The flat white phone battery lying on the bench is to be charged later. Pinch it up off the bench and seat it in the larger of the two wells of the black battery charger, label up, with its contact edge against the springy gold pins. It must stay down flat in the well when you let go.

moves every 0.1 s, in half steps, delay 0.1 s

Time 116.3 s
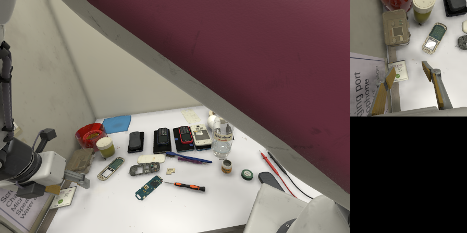C533 R415602321492593537598500521074

hold
R500500500
hold
R503504499
R504508501
R506510502
R506512502
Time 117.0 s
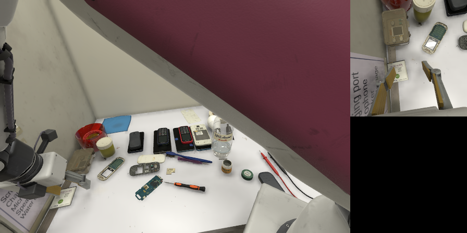C533 R415603321492593537598500521074

R506512502
R506512502
R503512502
R502512501
R502512501
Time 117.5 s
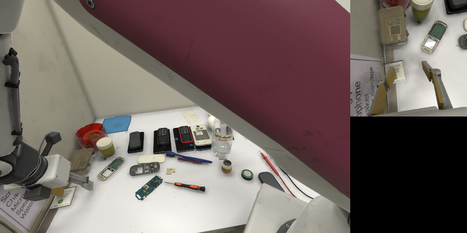C533 R416606321492593537598500521074

R502512501
R500512500
R500512500
R500512500
R502500501
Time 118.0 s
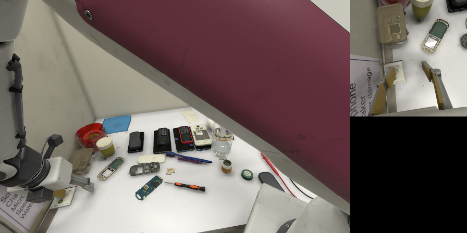C533 R416608322492593537598501521074

hold
hold
R500500500
hold
hold
R501502498
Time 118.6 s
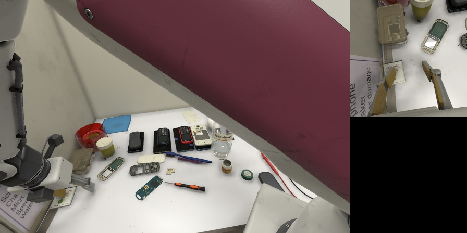C533 R416608322492593537598500521074

R506504499
R519506501
R534506503
R547506505
R554504505
R552504506
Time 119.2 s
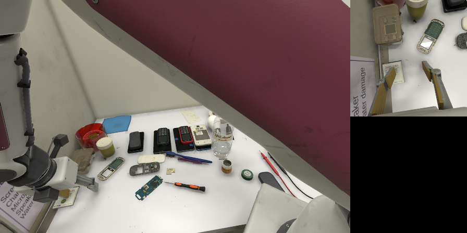C533 R419608322491593537598501521074

R545502504
R529494503
R513486502
R485482497
R461486491
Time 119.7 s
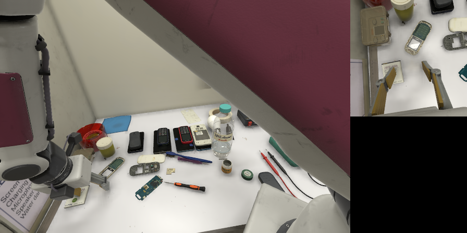C533 R428607322492593537598501521074

R441492484
R435498483
R444498487
R461500491
hold
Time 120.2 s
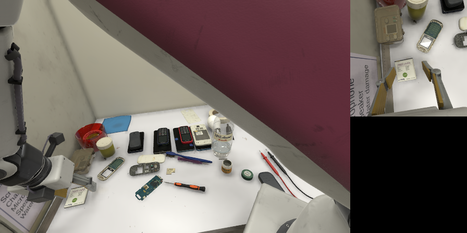C533 R418605320492593537598500521074

R489500498
hold
R498500499
hold
hold
R501504498500502500500
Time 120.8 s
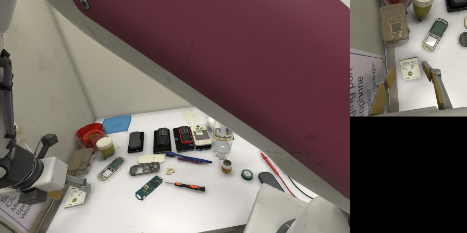C533 R415605319492593537598500521074

R501508498
R501514498
R501516498
hold
R500508500
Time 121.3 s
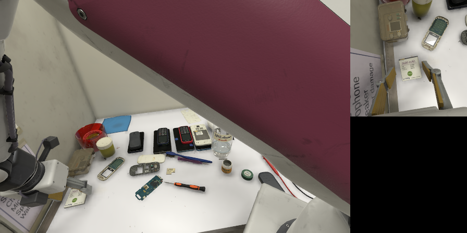C533 R415607319493593537598500520074

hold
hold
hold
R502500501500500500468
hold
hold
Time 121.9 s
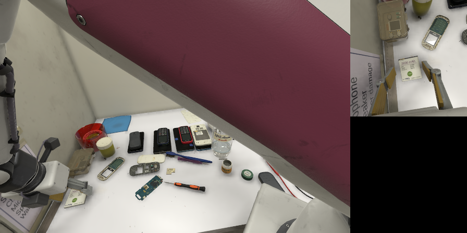C533 R415608319493593537598500520074

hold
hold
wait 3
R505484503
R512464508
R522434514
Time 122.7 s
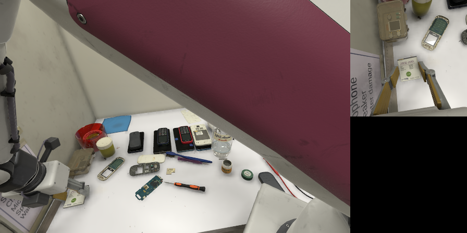C533 R416608319493593537598500520055

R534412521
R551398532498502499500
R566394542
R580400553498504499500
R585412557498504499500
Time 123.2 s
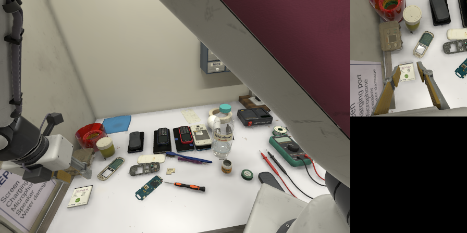C533 R424590324492593536598500519042

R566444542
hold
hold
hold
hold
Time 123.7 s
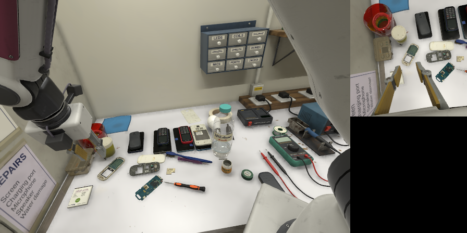C533 R435579331493593536598501518042

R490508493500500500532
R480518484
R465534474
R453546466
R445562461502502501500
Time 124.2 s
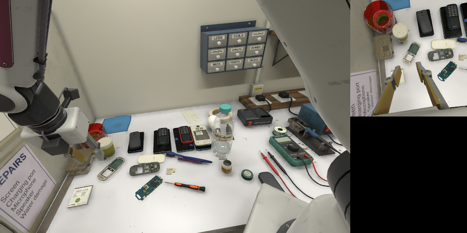C533 R432582329493593536598500518049

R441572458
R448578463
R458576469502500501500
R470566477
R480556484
